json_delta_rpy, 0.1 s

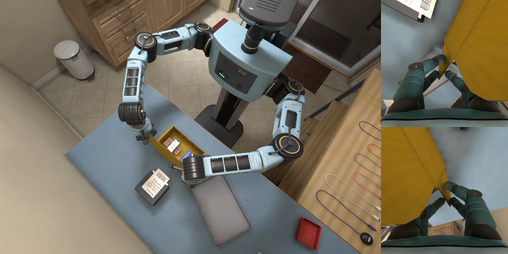R 564 -130 187, -3 5 -100, 90 -43 -5, 5, tips 18 -13 132, 19 7 131, -19 18 132, -19 -7 131. L 565 139 187, -3 -4 -100, -90 -43 5, 4, tips 19 15 131, 19 -5 131, -19 -18 131, -19 8 131. Base. Camera 658 185 963, -30 -23 -93, -66 75 3

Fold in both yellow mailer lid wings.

{"right": {"position": {"x": -2.9, "y": 2.3, "z": 0.0}, "rotation": {"roll": -0.1, "pitch": -0.1, "yaw": -6.5}, "grip": 0.00, "thumb": {"thumb_x": -0.1, "thumb_y": 11.6, "thumb_z": -4.8}, "index": {"index_x": 0.0, "index_y": -10.5, "index_z": -7.0}, "middle": {"middle_x": 0.0, "middle_y": -16.6, "middle_z": -6.6}, "ring": {"ring_x": 0.0, "ring_y": 12.7, "ring_z": -8.0}}, "left": {"position": {"x": -3.3, "y": -2.1, "z": -0.1}, "rotation": {"roll": 0.1, "pitch": -0.6, "yaw": 6.4}, "grip": 0.00, "thumb": {"thumb_x": 0.0, "thumb_y": -8.8, "thumb_z": -2.9}, "index": {"index_x": 0.0, "index_y": 13.3, "index_z": -6.9}, "middle": {"middle_x": 0.0, "middle_y": 14.8, "middle_z": -5.6}, "ring": {"ring_x": 0.0, "ring_y": -10.1, "ring_z": -7.0}}}
